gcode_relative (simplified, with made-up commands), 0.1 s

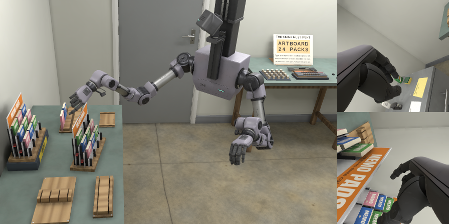R 722 -512 293, 50 -60 -63, 81 58 8, 56, tips 14 -2 124, 25 95 125, 5 43 74, -11 40 66, -27 37 59. L 539 354 228, 55 21 -81, -83 24 -51, 14, tips 15 -32 124, 22 -62 125, 5 -61 125, -12 -62 122, -31 -63 110. Base. Camera 1784 710 1189, -75 -44 -50, -54 84 6

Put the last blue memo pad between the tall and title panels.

T1 G91 G1 X-7.2 Y-22.5 Z-12.3 A0.0 B0.1 C1.2 S56.4
T2 G91 G1 X0.0 Y0.0 Z0.0 A0.0 B0.0 C0.0 S14.6
